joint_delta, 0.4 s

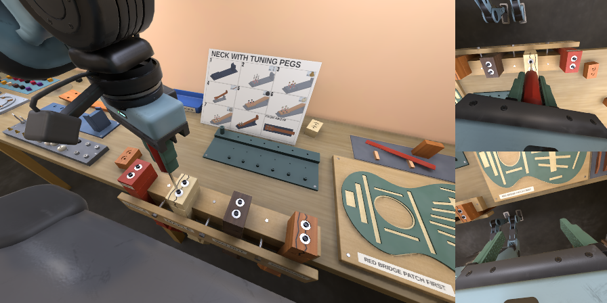R joints 40 114 23 126 132 -102 43, 291 -365 302, 0 0 -100, 0 -100 0, 110. L joints 143 50 -84 133 121 -98 69, 319 190 229, 0 1 -100, 30 96 1, 26. Torso joints 405. Base. Head 20 48. Camera 188 27 448, 63 23 -74, 34 -94 0

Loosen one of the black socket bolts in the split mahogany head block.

R501501502498502499499500 L442491574499492458010474 T499 B500500500 E500500
